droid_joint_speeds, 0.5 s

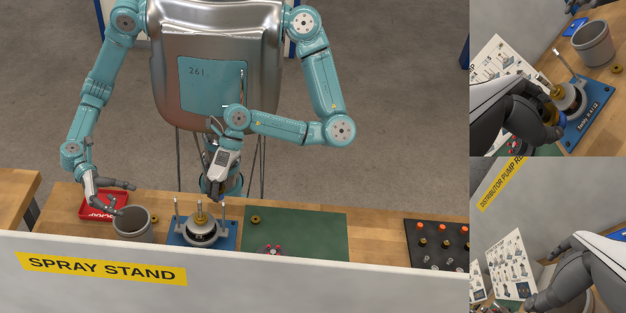R joints 1 29 -3 95 105 -43 3, 460 -186 180, 9 98 -18, 100 -9 0, 50, tips 15 2 125, 15 90 125, 6 44 74. L joints 40 28 -72 127 11 -92 64, 361 48 140, 0 0 -100, -97 24 0, 29, tips 15 -24 124, 24 -68 125, 6 -68 125. Torso joints 393. Base. Camera 1250 199 1190, -70 -8 -71, -12 99 1

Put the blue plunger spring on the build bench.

[0.74, 0.23, -0.83, 0.60, -1.60, -0.52, 1.20, 0.77, 0.000, 0.032, 0.000, 0.000, -0.038, 0.001, 0.000, 0.000, 0.000, -0.16, 0.78, 0.07, 0.04, 0.10, 0.73, -0.05, 0.86, 0.003, 0.000, -0.002, 0.000, 0.000, 0.000, 0.000, 0.000, 0.000, 0.001, 0.000, 0.000, 0.000]
